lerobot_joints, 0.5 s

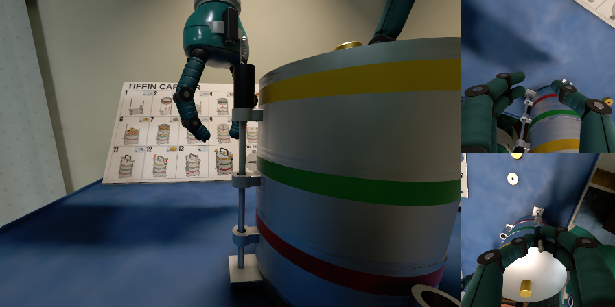R joints 124 63 -70 116 -65 96 44, 394 -102 194, -2 0 -100, -78 -63 1, 5, tips 0 -12 145, 12 11 146, -12 10 146. L joints 131 64 -89 116 -68 82 31, 421 112 143, 0 0 -100, 70 -71 0, 36, tips 0 27 146, 12 -26 147, -12 -26 147. Torso joints 415. Base. Head 16 11. Camera 190 26 152, 94 28 -18, 28 -96 0
{"right_j1.pos": 123.9, "right_j2.pos": 62.5, "right_j3.pos": -69.8, "right_j4.pos": 115.8, "right_j5.pos": -65.2, "right_j6.pos": 95.9, "right_j7.pos": 44.4, "right_grip.pos": 4, "right_thumb_x.pos": 0.0, "right_thumb_y.pos": -11.8, "right_thumb_z.pos": 144.8, "right_index_x.pos": 11.5, "right_index_y.pos": 11.1, "right_index_z.pos": 146.0, "right_middle_x.pos": -11.5, "right_middle_y.pos": 10.0, "right_middle_z.pos": 146.5, "left_j1.pos": 130.7, "left_j2.pos": 64.4, "left_j3.pos": -89.2, "left_j4.pos": 115.9, "left_j5.pos": -67.9, "left_j6.pos": 82.3, "left_j7.pos": 31.3, "left_grip.pos": 28, "left_thumb_x.pos": 0.0, "left_thumb_y.pos": 27.1, "left_thumb_z.pos": 145.6, "left_index_x.pos": 11.5, "left_index_y.pos": -25.9, "left_index_z.pos": 146.6, "left_middle_x.pos": -11.5, "left_middle_y.pos": -25.8, "left_middle_z.pos": 146.9, "t1.pos": 415.4, "forward.pos": 0.0, "left.pos": 0.0, "turn_left.pos": 0.0, "pan.pos": 16.4, "tilt.pos": 10.5}

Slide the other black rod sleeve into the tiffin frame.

{"right_j1.pos": 124.0, "right_j2.pos": 62.5, "right_j3.pos": -69.7, "right_j4.pos": 115.7, "right_j5.pos": -65.1, "right_j6.pos": 96.0, "right_j7.pos": 44.3, "right_grip.pos": 7, "right_thumb_x.pos": 0.0, "right_thumb_y.pos": -14.6, "right_thumb_z.pos": 144.9, "right_index_x.pos": 11.5, "right_index_y.pos": 13.5, "right_index_z.pos": 146.2, "right_middle_x.pos": -11.5, "right_middle_y.pos": 12.3, "right_middle_z.pos": 146.5, "left_j1.pos": 130.7, "left_j2.pos": 64.4, "left_j3.pos": -89.2, "left_j4.pos": 115.9, "left_j5.pos": -67.9, "left_j6.pos": 82.3, "left_j7.pos": 31.3, "left_grip.pos": 29, "left_thumb_x.pos": 0.0, "left_thumb_y.pos": 26.8, "left_thumb_z.pos": 145.6, "left_index_x.pos": 11.5, "left_index_y.pos": -25.9, "left_index_z.pos": 146.6, "left_middle_x.pos": -11.5, "left_middle_y.pos": -25.9, "left_middle_z.pos": 146.8, "t1.pos": 415.4, "forward.pos": 0.0, "left.pos": 0.0, "turn_left.pos": 0.0, "pan.pos": 16.4, "tilt.pos": 10.5}
